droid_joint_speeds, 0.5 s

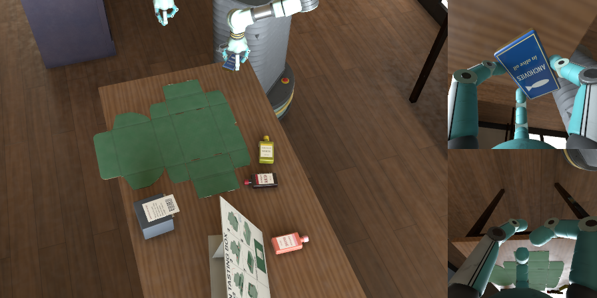R joints 108 42 -102 105 -113 101 110, 507 -204 134, 10 1 -99, -19 98 -1, 9, tips 0 0 146, 16 10 108, -16 9 108. L joints 112 33 -119 99 -98 84 -51, 510 177 76, 0 0 -100, 6 -100 0, 61, tips 0 50 147, 27 -19 145, -28 -19 146. Torso joints 246. Base. Camera 1949 954 1586, -52 -30 -80, -51 86 1

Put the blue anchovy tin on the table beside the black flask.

[-0.20, -0.33, 0.04, -0.69, -0.17, -0.24, 0.04, 0.94, 0.000, 0.000, 0.000, 0.000, 0.000, 0.000, 0.000, 0.000, 0.000, 0.04, 0.00, 0.01, -0.01, 0.02, 0.04, -0.03, 0.67, 0.000, 0.004, 0.001, 0.009, -0.001, 0.003, -0.009, 0.000, 0.002, 0.000, 0.000, 0.000, 0.000]
